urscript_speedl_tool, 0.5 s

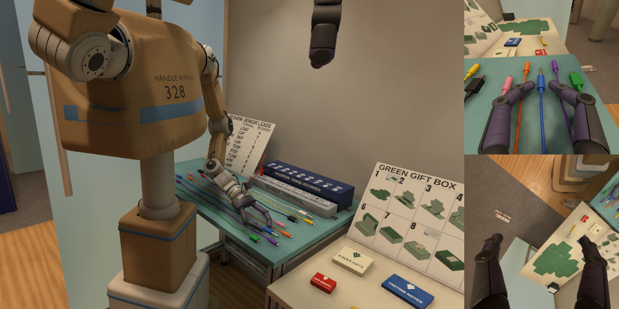R 80 -20 268, 0 100 0, 27 0 96, 126, tips 0 -74 146, 0 74 147. L 124 494 804, 59 38 -71, -77 0 -64, 22, tips 0 20 146, 0 -19 147. Base. Camera 1352, 1 29 96, 100 -3 0

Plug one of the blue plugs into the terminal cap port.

speedl(in_tool([0.001, 0.000, 0.000, 0.00, 0.00, 0.00]), a=5) # right
rq_move(0) # right
set_thumb([0.000, 0.000, 0.000]) # right
set_index([0.000, 0.000, 0.000]) # right
speedl(in_tool([-0.013, 0.001, 0.012, 0.00, 0.01, 0.00]), a=5) # left
rq_move(211) # left
set_thumb([0.000, 0.000, 0.002]) # left
set_index([0.000, 0.000, 0.000]) # left
set_base([0.000, 0.000, 0.000])
